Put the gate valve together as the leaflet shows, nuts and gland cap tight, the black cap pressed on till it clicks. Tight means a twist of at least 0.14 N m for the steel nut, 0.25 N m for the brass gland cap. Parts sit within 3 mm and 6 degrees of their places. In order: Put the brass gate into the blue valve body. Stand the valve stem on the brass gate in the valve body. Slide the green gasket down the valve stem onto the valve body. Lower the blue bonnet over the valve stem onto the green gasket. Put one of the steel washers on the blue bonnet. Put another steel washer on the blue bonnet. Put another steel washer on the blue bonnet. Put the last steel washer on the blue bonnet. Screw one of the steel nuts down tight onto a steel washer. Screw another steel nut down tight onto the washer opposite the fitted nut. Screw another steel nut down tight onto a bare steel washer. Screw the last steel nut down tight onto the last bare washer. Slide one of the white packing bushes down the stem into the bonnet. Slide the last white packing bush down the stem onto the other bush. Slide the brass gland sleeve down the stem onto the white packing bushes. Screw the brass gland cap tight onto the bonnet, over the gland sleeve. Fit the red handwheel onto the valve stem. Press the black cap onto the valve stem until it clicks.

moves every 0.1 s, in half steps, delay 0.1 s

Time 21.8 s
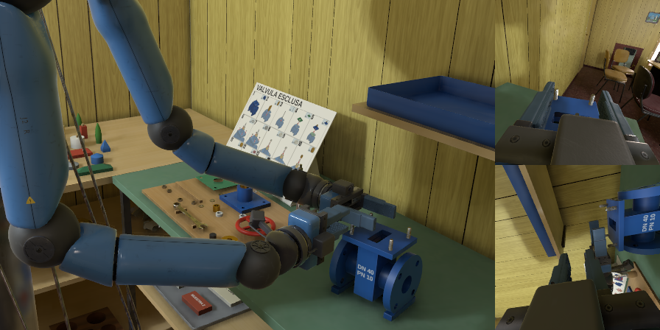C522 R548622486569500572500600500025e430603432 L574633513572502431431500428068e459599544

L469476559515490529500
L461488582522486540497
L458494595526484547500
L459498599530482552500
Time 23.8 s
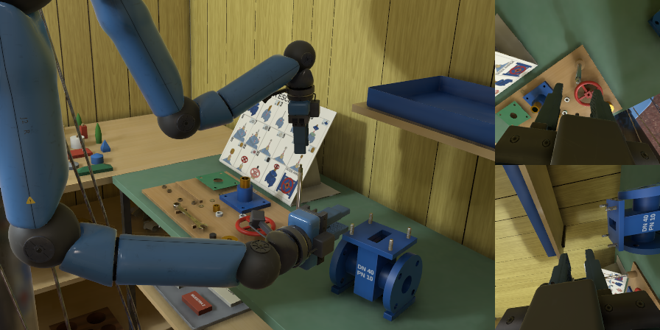C522 R548621486569500572500600500025e430603432 L538625587508600503479505402044e465596555

hold
L500498500500502500497
hold
L500500500500500500497
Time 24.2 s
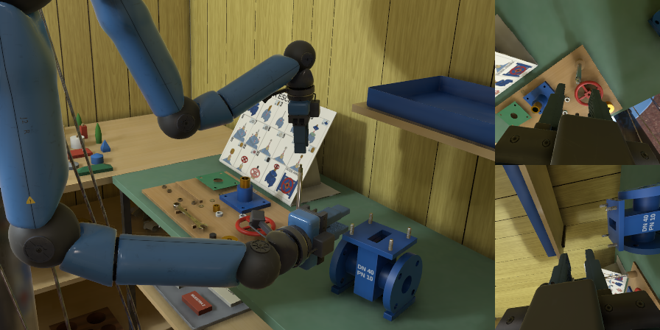C522 R548621486569500572500600500025e430603432 L538625587508600503478505402038e465595555

hold
L500500498500500500497
hold
L500504500500492502496
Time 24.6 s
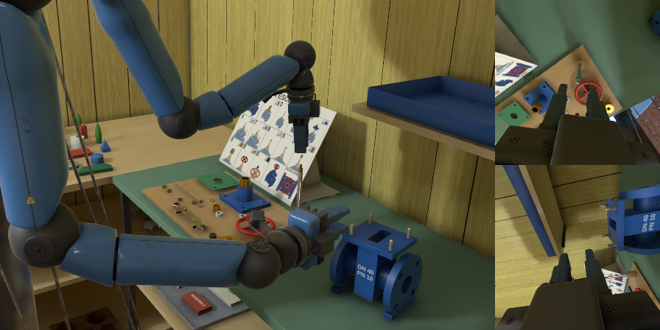C522 R548621486569500572500600500025e430603432 L538625586508600503479505402032e465596555

L500514502499476502500
L500526502497460505500
L499538502494444508500
L498548500493440506500
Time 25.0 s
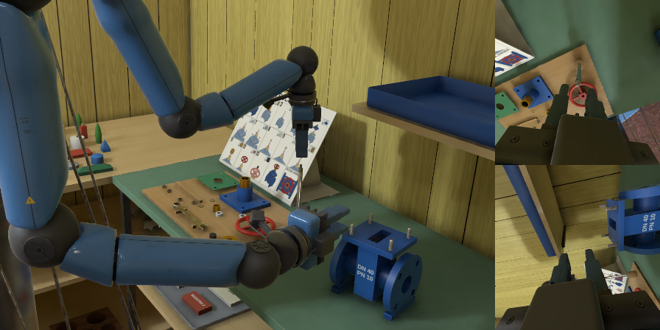C522 R548621486569500572500600500025e430603432 L538630587503600502508502400028e466595555

L498554499495452505500
L498558499497470503500
L500560500500488500500
L500556500
